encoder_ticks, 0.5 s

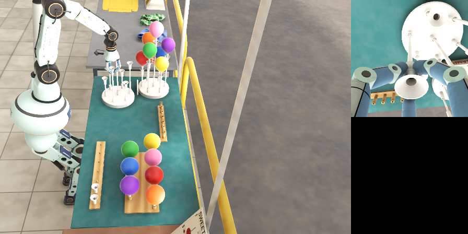R joints -12 -1 123 -3 49 -28, 335 72 272, 0 0 -100, 75 66 0, 11, tips 0 -11 146, 12 7 145, -13 7 146. Torso joints 252. Base. Camera 143 -1703 1435, 26 72 -65, 96 -27 8
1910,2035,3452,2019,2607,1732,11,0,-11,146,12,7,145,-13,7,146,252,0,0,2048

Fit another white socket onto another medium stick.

1911,2047,3460,2018,2586,1733,0,0,-1,141,0,1,138,0,-1,139,252,0,0,2048
